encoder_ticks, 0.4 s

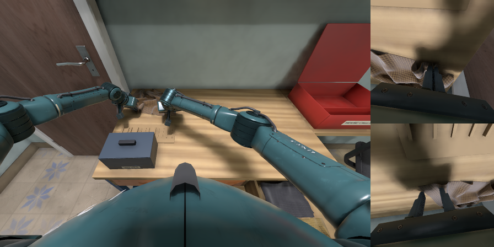R joints 65 -6 -79 50 36 -62 54, 626 79 807, 55 9 -83, -17 99 0, 36. L joints 76 38 -98 62 78 -42 19, 661 286 797, 48 -9 -87, 20 98 0, 3. Torso joints 372. Base. Head 0 49. Camera 107 0 1297, 66 0 -75, 0 -100 0
2788,1974,1147,2614,2455,1346,2661,36,2910,2482,936,2750,2933,1566,2265,3,372,0,0,2048,2047,2603

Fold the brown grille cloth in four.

2782,1950,1147,2563,2454,1373,2647,36,2908,2479,936,2746,2935,1566,2263,0,372,0,0,2048,2048,2602
